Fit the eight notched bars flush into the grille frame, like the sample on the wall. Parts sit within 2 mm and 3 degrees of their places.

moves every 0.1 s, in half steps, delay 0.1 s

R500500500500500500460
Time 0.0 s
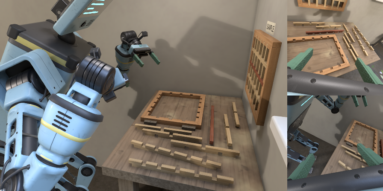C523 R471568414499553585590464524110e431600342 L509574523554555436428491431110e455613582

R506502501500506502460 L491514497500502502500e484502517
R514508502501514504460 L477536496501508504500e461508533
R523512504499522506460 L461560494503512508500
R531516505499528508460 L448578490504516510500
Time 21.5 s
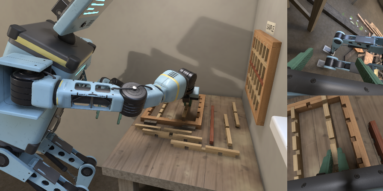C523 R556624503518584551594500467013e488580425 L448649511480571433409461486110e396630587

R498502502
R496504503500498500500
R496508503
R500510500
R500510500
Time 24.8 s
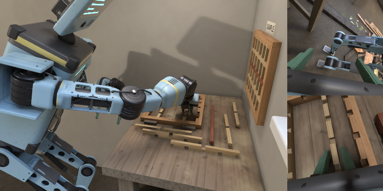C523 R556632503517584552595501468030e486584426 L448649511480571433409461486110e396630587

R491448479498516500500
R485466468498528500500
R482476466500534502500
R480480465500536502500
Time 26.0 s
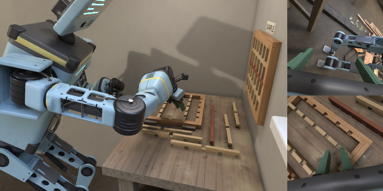C523 R543618480544585528553501415024e486580395 L448649511480571433409461486110e395630587

R474502453498536502500
R472502454498536502500
R472504452498536502500
R472504452498536502500
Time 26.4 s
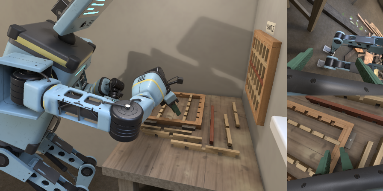C523 R536618468550586513524501403024e484582388 L448649511480571433409461486110e396630587

R472502452498534502500
R472502452498534502500e493498481
R472502452498536500500
R470502454498536500500
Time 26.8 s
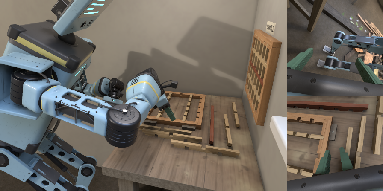C523 R530619458550587500501500400024e483583385 L448649511480571433409461486110e395630587

R470504454498536502500
R473502456500534502500e495494485
R478502465500526502500e497486484
R486502474498518502500e500484490
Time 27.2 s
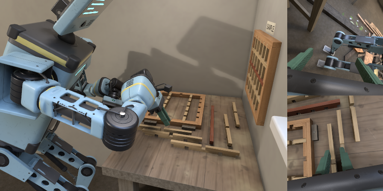C523 R524619448548587487474500403024e481583381 L448649511480571433409461486110e395630587

R492500487498510500500
hold
R500500500
hold
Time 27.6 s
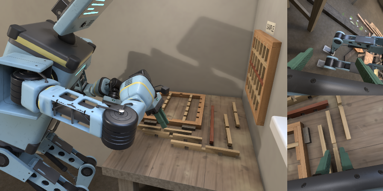C523 R522619444547587482465499406024e481581380 L448649511480571433409461486110e396630587

R500506500
R500528502e502490498
R498550502e500496498
R500554500e496514499
R500548500e494522499
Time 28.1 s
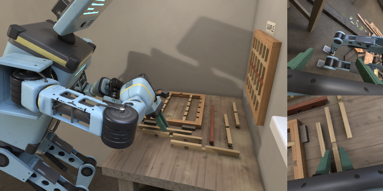C523 R522625445547586482466499406024e481580380 L448649511480571433409461486110e396630587

R500528500
hold
hold
R500498502502500500476
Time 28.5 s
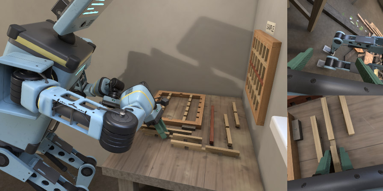C523 R522632445547587482466499406024e480583380 L448649511480571433409461486110e395630587

hold
R500500500
hold
hold
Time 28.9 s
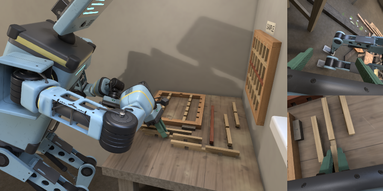C523 R522632445547587482466499406013e480583379 L448649511480571433409461486110e395630587

hold
R500474500
R501448506
R508442535
R513452567e533468566
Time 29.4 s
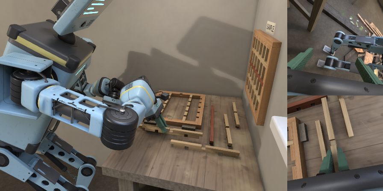C523 R522624446547587483465500406013e481581380 L448649511480571433409461486110e395630587

R514470587498498500500e536458583
R515486593e529468591
R517494594e519488592
R517500594e511500593
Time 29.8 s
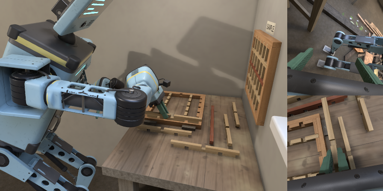C523 R525619465546587482466499406013e488574397 L448649511480571433409461486110e396630587

R517510592502498498500e506500590
R516516585e501502581
R512518563e496508561
R506520539
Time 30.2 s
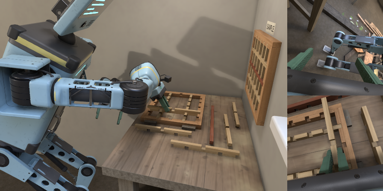C523 R529622486547587483467499406013e489574420 L448649511480571433409461486110e396630587

R503516518
hold
hold
hold
